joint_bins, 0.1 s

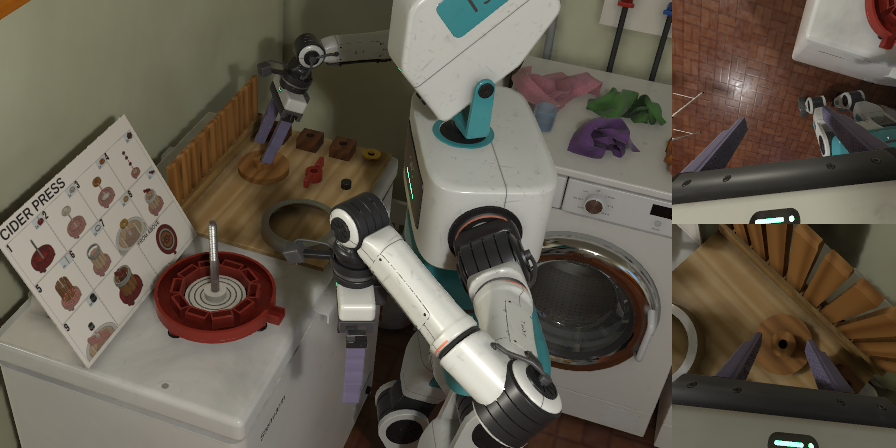R joints 116 102 -119 110 -96 66 -2, 406 -497 73, 37 8 -92, 20 -98 0, 74. L joints 153 83 -117 131 -60 111 -128, 270 340 259, 0 0 -100, 0 -100 0, 128. Torso joints 379. Base. Camera 377 1271 1243, -6 -78 -62, -100 5 5

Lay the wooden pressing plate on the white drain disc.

125 125 125 126 127 124 129 148 128 128 128 128 128 128 128 255 128 128 128 128
